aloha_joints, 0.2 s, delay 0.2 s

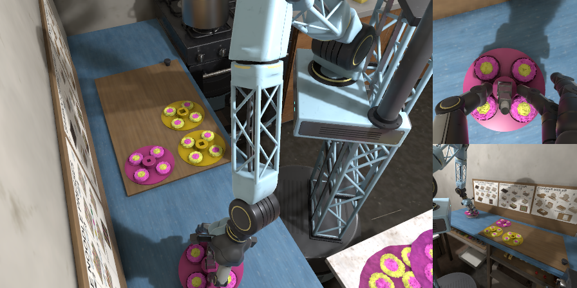R joints -51 47 22 114 102 -32 34, 364 576 75, 33 8 -94, 23 -97 0, 43, tips 0 -35 176, 30 95 176, 0 32 178, -30 95 176. Torso joints 585. Base. Camera 294 915 947, 11 -66 -75, -99 -15 -1
[-0.899, 0.824, 0.378, 1.983, 1.780, -0.553, 0.589, 0.28, 0.000, -0.035, 0.176, 0.030, 0.095, 0.176, 0.000, 0.032, 0.178, -0.030, 0.095, 0.176, 0.585, 0.000, 0.000, 0.000]

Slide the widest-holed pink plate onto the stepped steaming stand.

[-0.906, 0.840, 0.367, 1.980, 1.756, -0.545, 0.614, 0.19, 0.000, -0.029, 0.175, 0.030, 0.095, 0.176, 0.000, 0.024, 0.176, -0.030, 0.095, 0.176, 0.585, 0.000, 0.000, 0.000]
